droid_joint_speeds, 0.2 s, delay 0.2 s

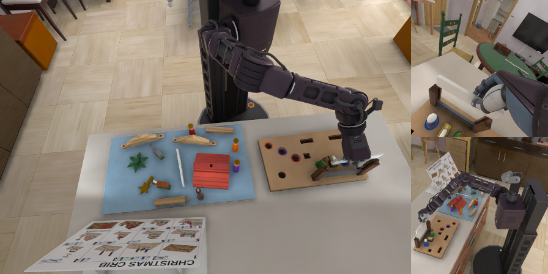R joints 111 11 -117 73 80 -57 94, 644 18 932, 8 23 -97, 94 -33 0, 3, tips 13 32 104, 20 47 105, 5 47 105, -9 35 47, -18 35 43. Torso joints 545. Base. Camera 707 -473 1597, -46 16 -87, 45 89 -7

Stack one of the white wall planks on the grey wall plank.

[0.00, -0.02, 0.00, -0.01, -0.01, -0.01, 0.01, 1.00, 0.000, 0.000, 0.000, 0.000, 0.000, 0.000, 0.000, 0.000, 0.000, 0.000, 0.000, 0.000, 0.000, 0.000, 0.000, 0.000, 0.000, 0.000, 0.00]
